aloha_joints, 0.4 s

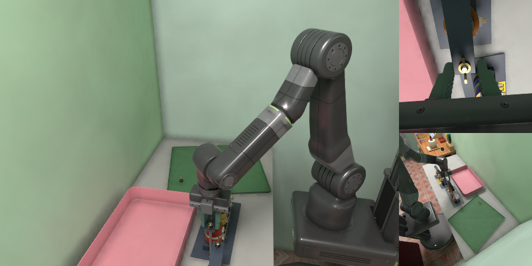R joints -38 29 98 0 53 -49, 434 208 154, 0 0 -100, -100 6 0, 32. Torso joints 431. Base. Camera 313 818 795, 21 -86 -48, -97 -22 -3
[-0.661, 0.512, 1.713, -0.003, 0.917, -0.852, 0.29, 0.431, 0.000, 0.000, 0.000]

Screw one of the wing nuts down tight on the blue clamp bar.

[-0.661, 0.514, 1.713, -0.003, 0.917, -0.852, 0.00, 0.431, 0.000, 0.000, 0.000]
